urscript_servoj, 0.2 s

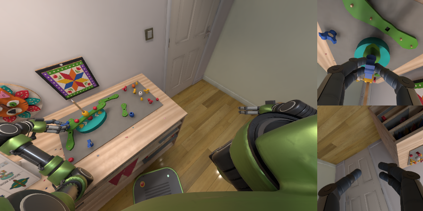R joints 75 18 132 21 -108 -133, 316 -596 210, 62 16 -76, -1 98 20, 35, tips 0 -27 146, 12 25 147, -12 26 147. L joints 43 21 110 31 -93 -161, 529 457 133, 27 -51 -82, 81 58 -9, 12, tips 0 14 145, 12 -14 147, -12 -15 147. Torso joints 570. Base. Camera 104 -19 718, 58 -16 -80, -26 -97 0
servoj([1.3023, 0.3118, 2.3063, 0.3591, -1.8874, -2.3234]) # right
rq_move(184) # right
set_thumb([0.000, -0.027, 0.146]) # right
set_index([0.012, 0.025, 0.147]) # right
set_middle([-0.012, 0.026, 0.147]) # right
servoj([0.7541, 0.3627, 1.9258, 0.5408, -1.6256, -2.8050]) # left
rq_move(231) # left
set_thumb([0.000, 0.014, 0.145]) # left
set_index([0.012, -0.014, 0.147]) # left
set_middle([-0.012, -0.015, 0.147]) # left
set_torso([0.570])
set_base([0.000, 0.000, 0.0000])

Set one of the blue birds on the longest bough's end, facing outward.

set_index([0.012, 0.026, 0.147]) # right
servoj([0.7541, 0.3511, 1.9173, 0.5401, -1.6075, -2.8154]) # left
rq_move(255) # left
set_thumb([0.000, 0.009, 0.143]) # left
set_index([0.012, -0.010, 0.145]) # left
set_middle([-0.012, -0.010, 0.145]) # left
set_base([0.000, 0.000, -0.0002])
